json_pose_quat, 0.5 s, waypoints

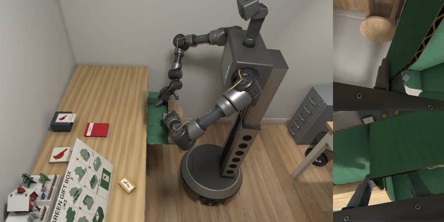R 529 -151 809, 62 8 -78, -14 99 -1, 59. L 430 -1 812, 16 -69 -71, 99 13 10, 3. Base. Camera 399 1097 1976, 3 -70 -71, -99 -10 5
{"right": {"position": [0.529, -0.151, 0.809], "rotation": [0.332, -0.066, 0.941, 0.020], "gripper": 0.059}, "left": {"position": [0.430, -0.001, 0.812], "rotation": [0.315, 0.624, 0.682, -0.214], "gripper": 0.003}, "base": [0.000, 0.000, 0.000]}

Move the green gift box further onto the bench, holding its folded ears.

{"right": {"position": [0.535, -0.151, 0.801], "rotation": [0.336, -0.067, 0.939, 0.021], "gripper": 0.040}, "left": {"position": [0.440, 0.000, 0.813], "rotation": [0.326, 0.623, 0.681, -0.204], "gripper": 0.000}, "base": [0.001, 0.000, 0.000]}
